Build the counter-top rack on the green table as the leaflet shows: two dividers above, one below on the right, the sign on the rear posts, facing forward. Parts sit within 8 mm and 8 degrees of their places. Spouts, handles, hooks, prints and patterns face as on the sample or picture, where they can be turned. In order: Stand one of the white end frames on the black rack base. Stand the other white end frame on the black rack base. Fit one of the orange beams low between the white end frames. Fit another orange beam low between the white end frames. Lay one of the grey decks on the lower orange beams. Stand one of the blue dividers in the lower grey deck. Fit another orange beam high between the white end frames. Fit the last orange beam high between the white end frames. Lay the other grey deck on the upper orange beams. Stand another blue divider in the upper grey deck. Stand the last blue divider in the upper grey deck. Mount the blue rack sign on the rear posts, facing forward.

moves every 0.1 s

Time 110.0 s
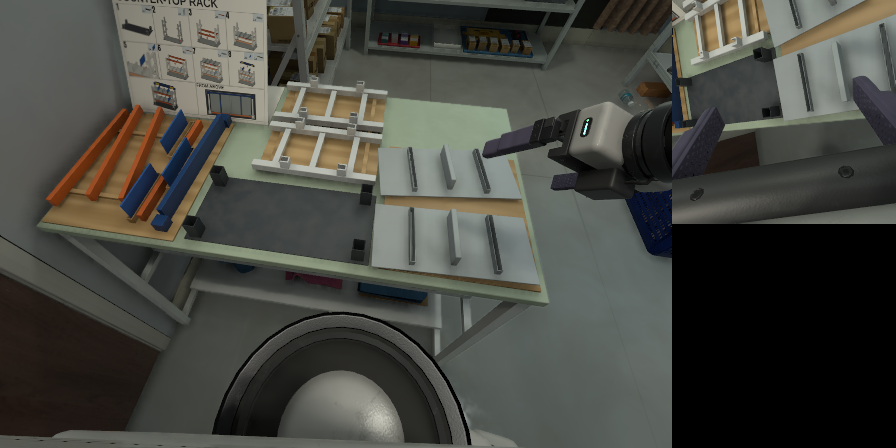C556 R565573321471577556591541490110e589590224 E502556

hold
R500497500
R500490500e500490500
R500482500e500482500
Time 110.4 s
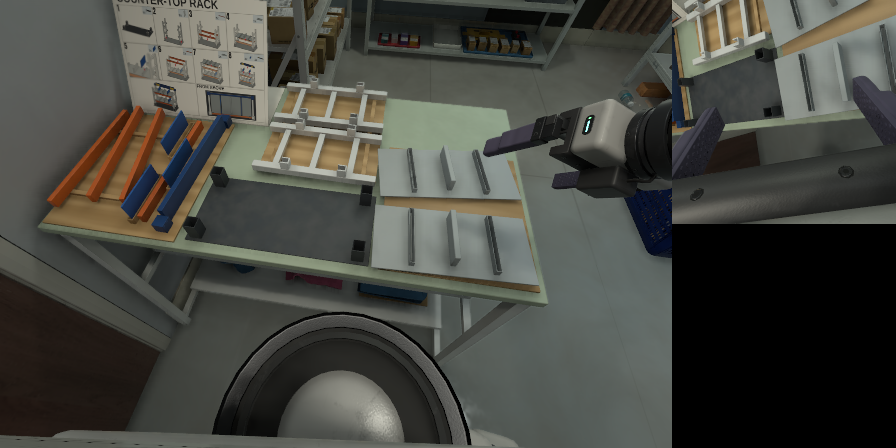C556 R565573321471577556590541490110e589591224 E502556

R500475500e500476500
R500474500e501475500
R500475500e501476501
R500482500e500481500
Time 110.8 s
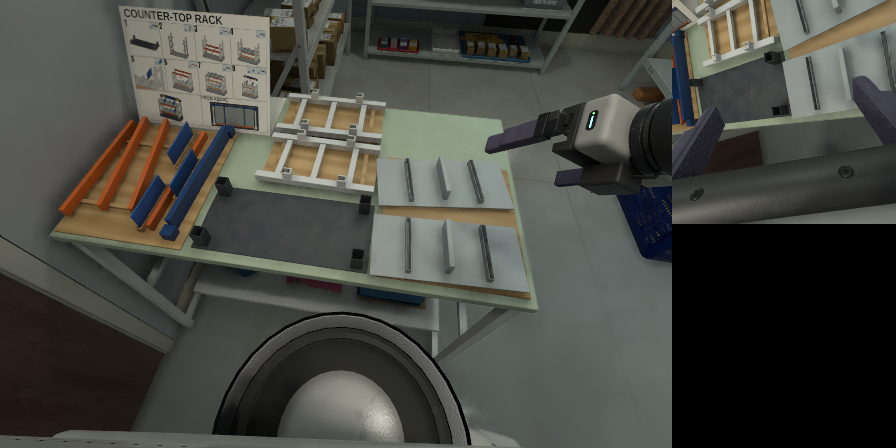C556 R565571321471577556591541490110e589589224 E502556

R500490500e498489499
hold
hold
hold
